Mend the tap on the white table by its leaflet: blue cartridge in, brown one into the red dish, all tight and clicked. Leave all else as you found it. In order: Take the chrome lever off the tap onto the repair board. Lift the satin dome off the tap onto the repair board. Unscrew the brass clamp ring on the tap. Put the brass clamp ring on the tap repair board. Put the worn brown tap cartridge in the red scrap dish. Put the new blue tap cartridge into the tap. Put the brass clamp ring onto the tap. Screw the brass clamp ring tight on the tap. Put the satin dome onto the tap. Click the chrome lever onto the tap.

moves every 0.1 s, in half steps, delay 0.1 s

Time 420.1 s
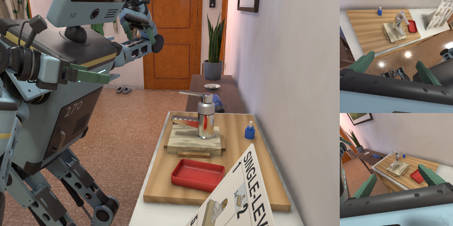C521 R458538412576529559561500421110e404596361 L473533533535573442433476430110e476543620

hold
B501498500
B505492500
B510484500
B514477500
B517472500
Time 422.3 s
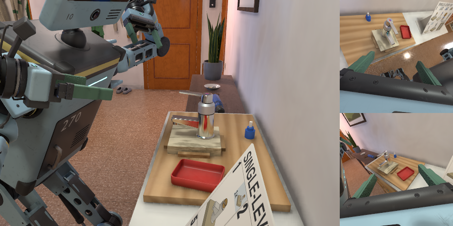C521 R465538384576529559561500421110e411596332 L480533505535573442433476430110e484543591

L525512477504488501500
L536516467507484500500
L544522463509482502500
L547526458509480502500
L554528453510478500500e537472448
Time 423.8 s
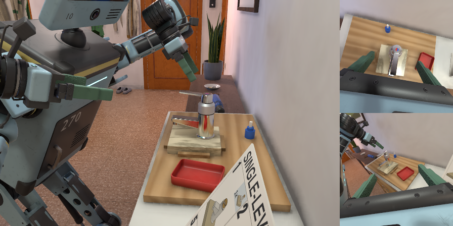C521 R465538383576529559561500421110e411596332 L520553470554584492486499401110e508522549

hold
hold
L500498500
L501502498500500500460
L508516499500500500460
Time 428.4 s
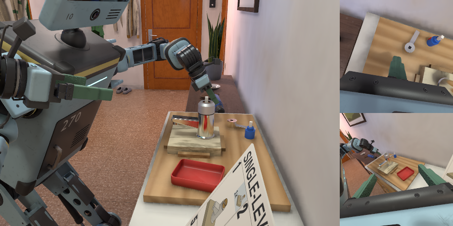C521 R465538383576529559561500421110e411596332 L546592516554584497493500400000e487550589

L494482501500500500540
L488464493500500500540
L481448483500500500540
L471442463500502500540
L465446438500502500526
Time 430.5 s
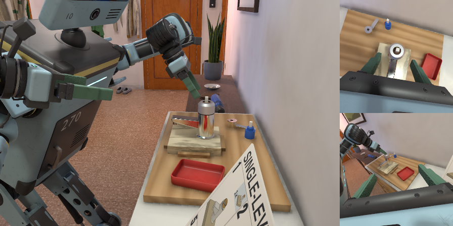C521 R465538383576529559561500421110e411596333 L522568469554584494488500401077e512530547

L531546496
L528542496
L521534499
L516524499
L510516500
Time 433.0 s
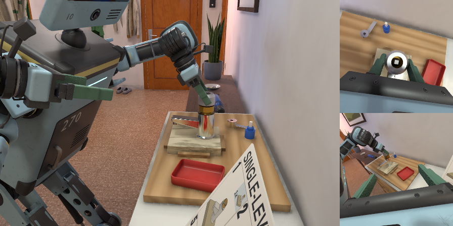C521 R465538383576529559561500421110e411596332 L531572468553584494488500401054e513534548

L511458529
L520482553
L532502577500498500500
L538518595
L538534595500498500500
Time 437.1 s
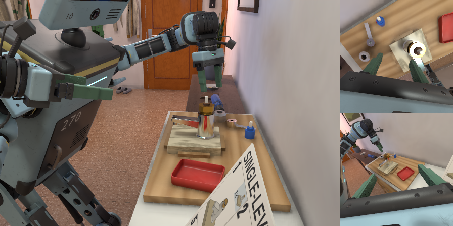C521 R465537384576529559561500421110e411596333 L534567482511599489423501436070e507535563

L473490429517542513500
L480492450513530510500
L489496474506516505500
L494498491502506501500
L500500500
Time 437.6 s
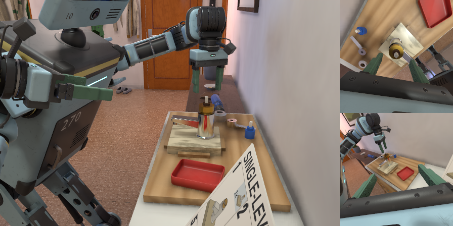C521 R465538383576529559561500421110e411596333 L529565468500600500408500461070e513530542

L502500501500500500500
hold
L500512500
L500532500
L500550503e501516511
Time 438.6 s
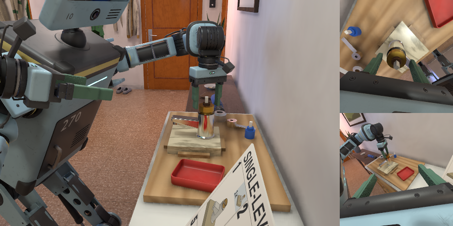C521 R465538383576529559561500421110e411596332 L529579468500600500408500461070e514536543

hold
L500500500500500500460
L500500500500500500460
L500500500500500500460
L500500500500500500460
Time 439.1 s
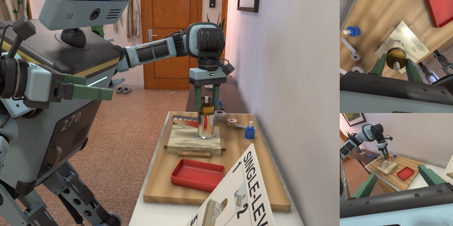C521 R465538383576529559561500421110e411596332 L529580468500600500408500462050e514537544

L500500500500500500490
L500500500500500500490
L500500500500500500490
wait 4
L500500500500454500500
L500500500500410500500e497488500
L500500500502392501500
L502500501502392501500
L502500501502390501500e497484498
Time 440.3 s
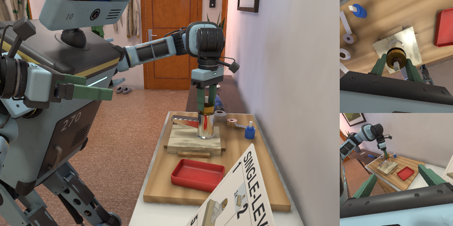C521 R465538384576529559561500421110e411596332 L529580468500600500440500420050e514535544

L502500501503390500500
L502500501503392500500
L502500501503392500500e494480501
L502500501503390500500
L502500501503390502500
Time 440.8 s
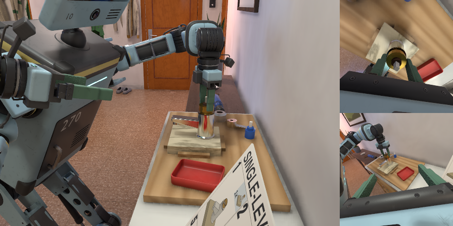C521 R465538383576529559561500421110e411596332 L529579468500600499536499407050e513532544

L502500501503390502500e496484495
L502500501503390502500
L500500500503392502500e494480498
L500500500503392502500
L500500500503390502500
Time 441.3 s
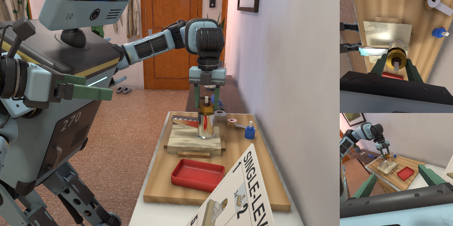C521 R465538383576529559561500421110e411596332 L529579468501600499598499482050e512527544

L500500500500390503500e493480500
L500500500500392503500
L500500500500392503500
L500500500500390503500e492480497
L498500499500390500500
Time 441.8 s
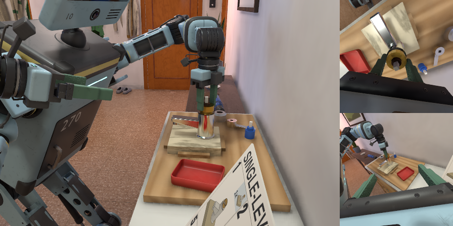C521 R465538383576529559561500421110e411596332 L529579468500600500567499574050e510523543

L498500499500392500500
L498500499502392501500e491478496
L498500499502392501500
L498500499502390501500e489476494
L498500499502390501500
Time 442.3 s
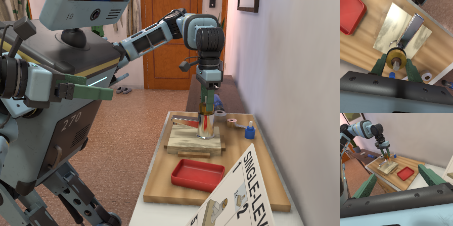C521 R465538384576529559561500421110e411596332 L529579469500600500472500596050e508517542

L498500499502392501500e489474489
L498500496502392501500
L498500496502398501510
L498500496500436503500e492484491
hold
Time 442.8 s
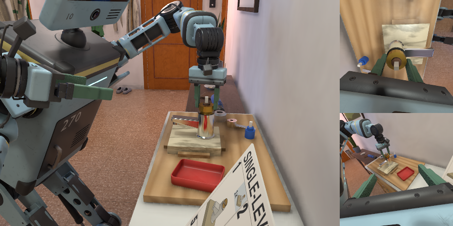C521 R465537384576529559561500421110e411596332 L529579469501600500404501528052e505511541

L500500500500496500500
L500500503500506500500
L500500503500546500500e517532511
L502500501500588500500
L502502501500606500500
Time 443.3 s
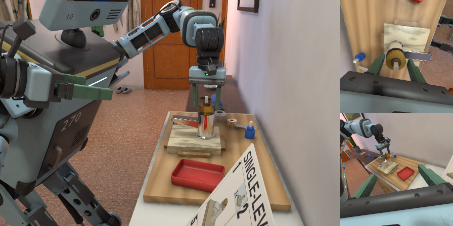C521 R465537383576529559561500421110e411596332 L529579468500600500405500531060e505512541

L500500500498608499500e510522507
L500500500498610499500
L500500500500610500500
L502500501500608500500e509520502
L500500500498608499500
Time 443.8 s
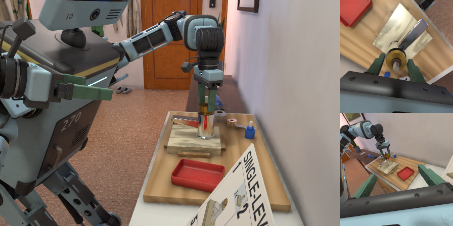C521 R465538384576529559561500421110e411596332 L529579468500600500476500597060e509520543

L500500500498610499500e506516502
L500502500500610500500
L500500500500608500500
L500500500500608500500e506518502
L500500500500610500500
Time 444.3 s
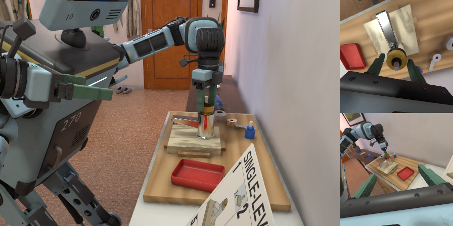C521 R465538383576529559561500421110e411596332 L529579468500600500570500571060e511525544

L500500500498610499500e504512501
L502500501498610499500
L500500500500610500500
L500502500500608500500e501504498
L500500500498608499500
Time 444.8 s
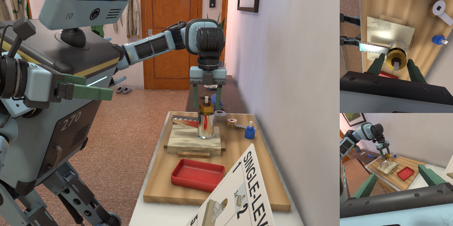C521 R465538384576529559561500421110e411596333 L529579468500600500597500477060e513530544

L499500502498610499500e503510500
L500502500500610500500
L500500500500610500500e504512498
L500500500498610499500
L500500500498608499500e502508501
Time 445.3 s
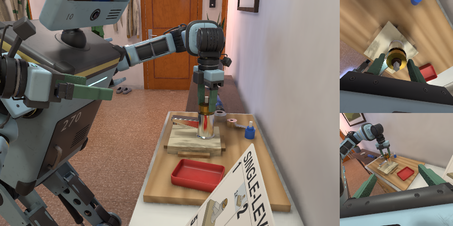C521 R465537384576529559561500421110e411596332 L529579468500600500531500405060e513532544

L500500500500608500500
L500500500500610500500
L500502500499610502500e503512500
L502500501497608500500
L500500500498602499500
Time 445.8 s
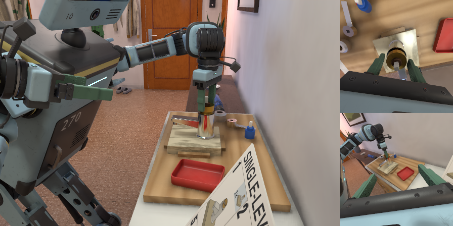C521 R465538383576529559561500421110e411596332 L529580468500600500435500424060e514536543

L500500500500564500500
L500500500500524500500
hold
L500500500500500500460
L500500500500498500460
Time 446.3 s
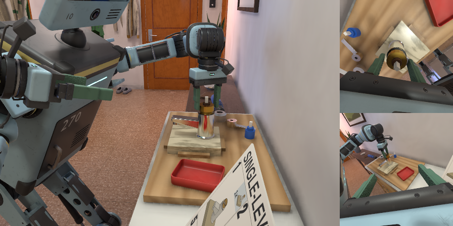C521 R465538383576529559561500421110e411596332 L529579468500600500407500464060e514538543

L500500500500498500460
L500500500500500500490
L500500500500500500490
L500500500500500500490
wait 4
L500500500500454500500e497488500
L500500500500408500500
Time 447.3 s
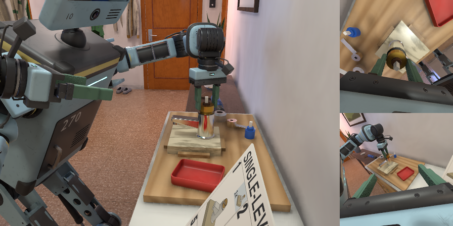C521 R465538383576529559561500421110e411596332 L529579468500600500407500463050e515538543

L500500500502392501500
L502500501502392501500e497488500
L502500501503392500500
L502500501503390500500e497484498
L502500501503390500500
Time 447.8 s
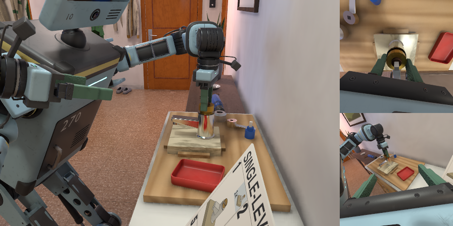C521 R465537383576529559561500421110e411596332 L529579468500600499475499403050e514535544

L502500501503390500500e496482499
L502500501503390502500
L502500501503390502500e495480496
L502500501504390501500
L502500501504392501500
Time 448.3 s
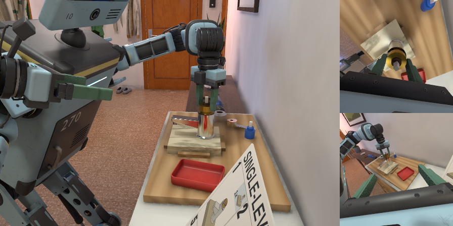C521 R465538383576529559561500421110e411596332 L529579468500600499570499428050e513530544

L502500501503392502500e495482496
L502500501502390504500
L499500502500390503500e494482498
L499500502500390503500
L499500502500390503500e494480495
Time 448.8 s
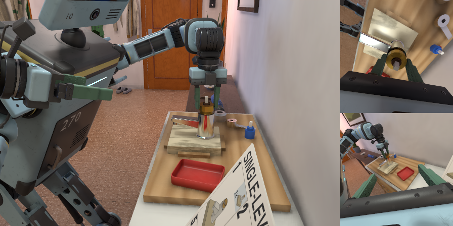C521 R465538383576529559561500421110e411596332 L529579468501600500598499521050e511526544

L499500502500390503500
L499500502500390503500
L498500499500392503500e492480497
L498500499500392503500
L498500499500390503500e491478496
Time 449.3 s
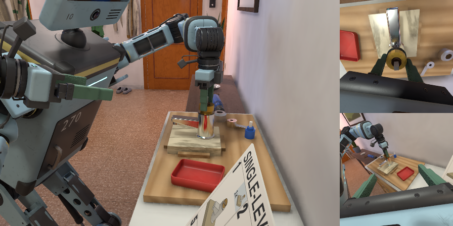C521 R465538383576529559561500421110e411596332 L529579468501600500533500595050e509521543

L498500499502390501500
L498500499500390500500
L498500499502392501500e489476494
L497500498502392501500
L498500496502390501500e489474489
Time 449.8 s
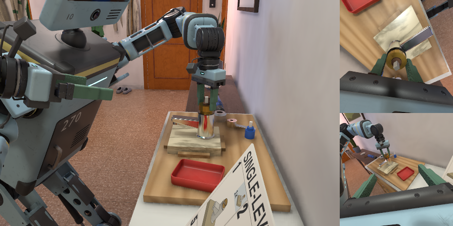C521 R465537384576529559561500421110e411596332 L529579469500600500436500577050e507515542

L498500496502398501510
L498500496502436501500
hold
hold
L500500503500508500500
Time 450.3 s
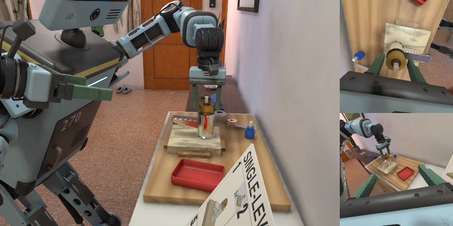C521 R465538383576529559561500421110e411596332 L529579468500600500402500518060e505511540

L500500500500546500500e502506504
L500500500498586499500
L500500500498606499500e512524507
L502502501500608500500
L502502501500608500500e511522506
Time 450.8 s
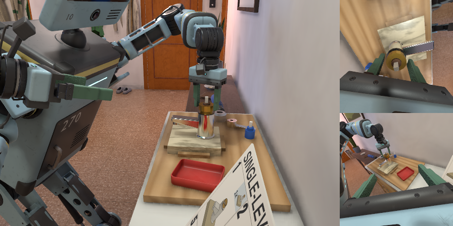C521 R465537383576529559561500421110e411596332 L529579468500600500425500566060e506514542

L500502500500608500500
L500500500500610500500e508520506
L500500500500610500500
L500498500500610500500e507520508
L500500500499610502500
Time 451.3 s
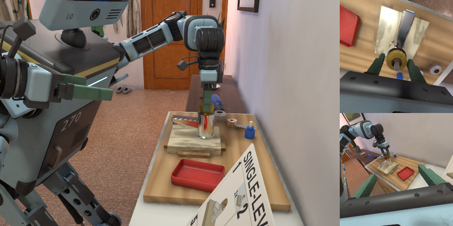C521 R465538383576529559561500421110e411596332 L529579468500600500517500599060e509520543

L502500501500608500500e506518505
L502502501498608499500
L500500500498610499500e505516504
L499502502500610500500
L500500500500608500500e504512501
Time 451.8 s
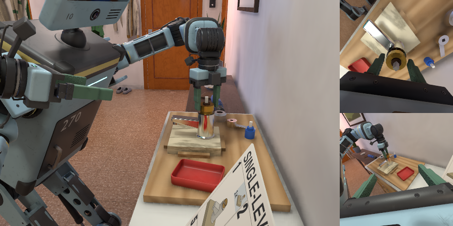C521 R465538384576529559561500421110e411596332 L529580468500600500593500537060e511526544

L500500500500608500500
L500500500498610499500
L500502500500610500500e504516501
L500500500500610500500
L500500500500610500500
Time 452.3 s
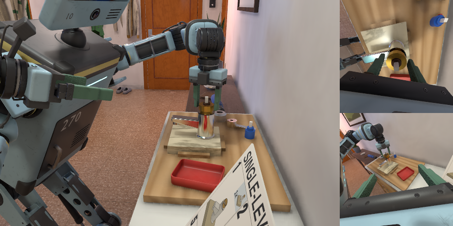C521 R465538384576529559561500421110e411596332 L529580468500600500580500440060e512530544

L500500500497608500500e503514502
L500500500497608500500
L500500500498610499500e503510500
L500500500498610499500
L500500500500610500500
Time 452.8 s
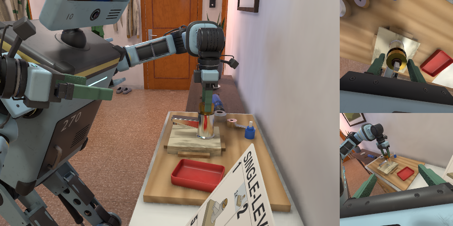C521 R465538384576529559561500421110e411596332 L529579468500600500491500400060e514534544

L500502500500610500500e503512500
L500500500498608499500
L500500500498600499500
L500500500500564500500e500502500
L500500500500524500500
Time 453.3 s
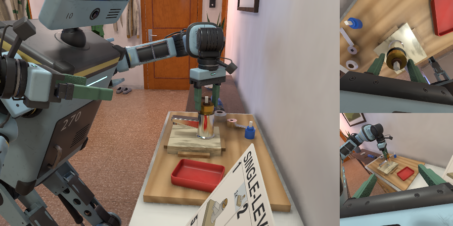C521 R465538383576529559561500421110e411596333 L529579468500600500411500454060e515538543

hold
L499500502500500500460
L500500500500500500460
L500500500500500500460
L500500500500498500490
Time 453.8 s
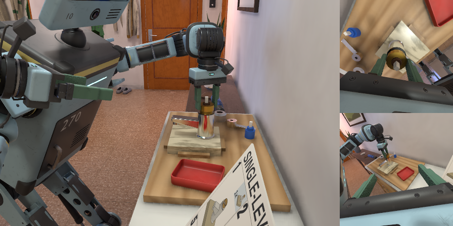C521 R465538384576529559561500421110e411596333 L529579468500600500407500464050e514537543

L500500500500498500490
L500500500500500500490
hold
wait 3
L500500500500454500500
L500500500502410501500
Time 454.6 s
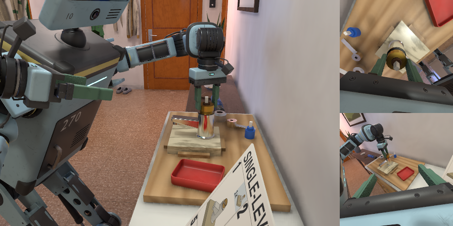C521 R465538383576529559561500421110e411596333 L529579468500600500408500460050e514537544

L500500500502392501500e497488500
L503500500502390501500
L503500500500390500500e495482504
L502500501500390500500
L502500501502390501500
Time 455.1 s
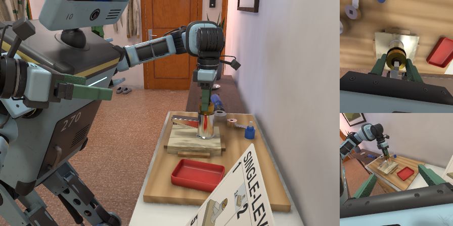C521 R465538383576529559561500421110e411596332 L529579468500600500485500401050e514534544

L502500501502390501500e496486502
L502500501503390500500
L502500501503392500500
L502502501503392502500e496484495
L502502501503390502500
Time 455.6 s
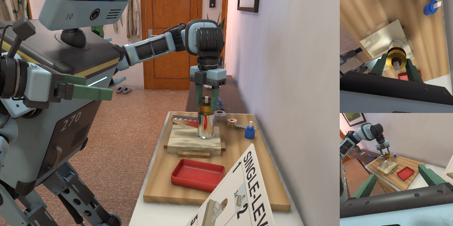C521 R465538383576529559561500421110e411596332 L529579468500600499576499435050e513531544

L502502501503390502500e495482496
L500500503503390502500
L500500503503390502500e494480498
L499500502500390503500
L499502502500390503500
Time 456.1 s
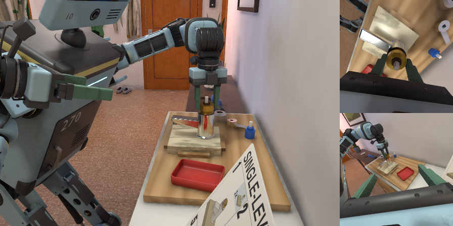C521 R465538383576529559561500421110e411596332 L529579468501600500595499531050e511526544

L499502502500390503500e494484498
L499502502500392503500
L497502500500392503500e492480497
L498502499500390503500
L498502499500390503500e491478496
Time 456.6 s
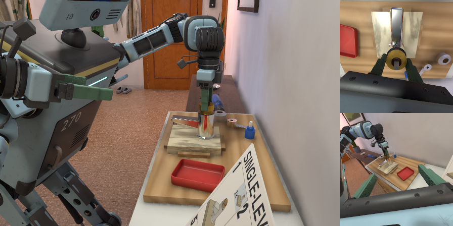C521 R465538384576529559561500421110e411596332 L529579468501600500523499597050e509521543

L498502499499390502500
L498502499500392500500e491478496
L498502499502392501500
L497502498502390501500e489476491
L498502496502390501500
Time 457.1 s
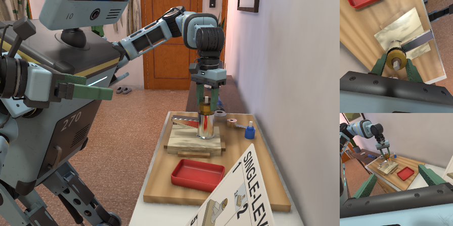C521 R465538384576529559561500421110e411596332 L529579469500600500429500570050e507515542

L498502496502398501510e489476489
L498502496500436503500
hold
L500500500500498500500
L499500502500508500500
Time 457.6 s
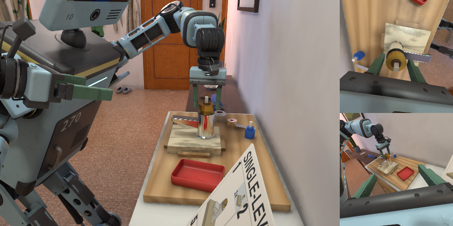C521 R465538383576529559561500421110e411596332 L529580468500600500402500518060e505511540

L500500500500546500500
L500500500500586500500e510518507
L502500501498606499500
L502500501498608499500e510522507
L502500501500608500500
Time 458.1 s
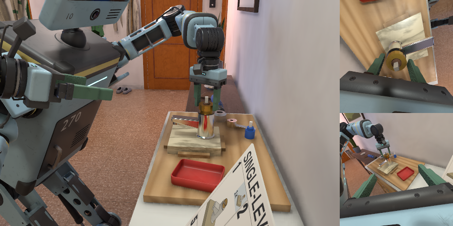C521 R465538383576529559561500421110e411596332 L529579468500600500432500573060e507514542

L500498500500610500500e509520504
L500500500498610499500
L500502500498610499500
L499502502500608500500e508520503
L500500500500610500500
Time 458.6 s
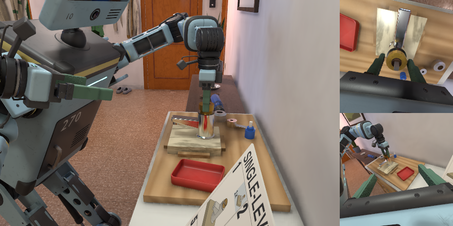C521 R465538384576529559561500421110e411596332 L529580468500600500527500596060e509521543

L500500500500610500500e506516502
L500502500500610500500
L502500501498608499500e506518502
L500500500498608499500
L500500500500610500500e504514501
